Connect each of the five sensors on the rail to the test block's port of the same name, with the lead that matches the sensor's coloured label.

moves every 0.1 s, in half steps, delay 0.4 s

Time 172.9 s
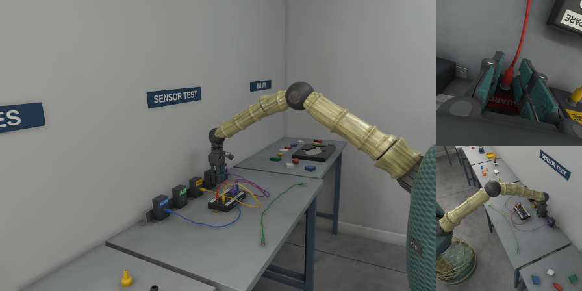C513 R500633625500600500449500414027e586522559

R509434494
R512408489499502497500
R514400483497506493500
R516402472493512488500
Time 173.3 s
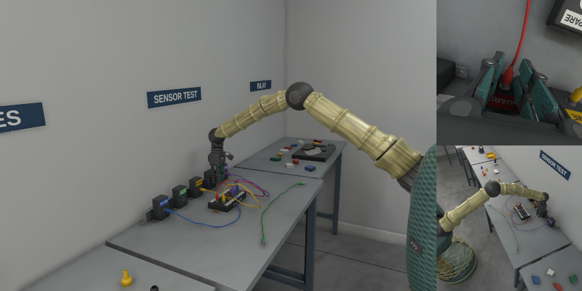C513 R500633625500600500449500414027e586522559

R522408461489518485504
R527420443485520483500
R530432424486522481504
R532454411485522480500
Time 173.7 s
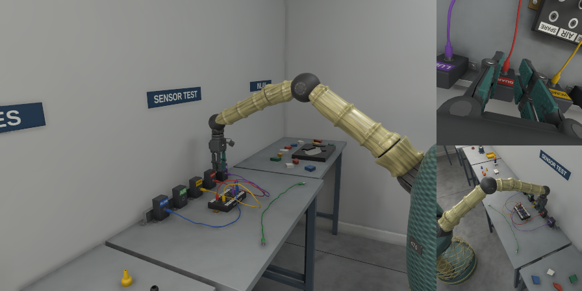C513 R502613622503600498446500416027e590514556

R534472404482524480500
R533490402479524481500
R533500402479524481505
R532506401478524483500
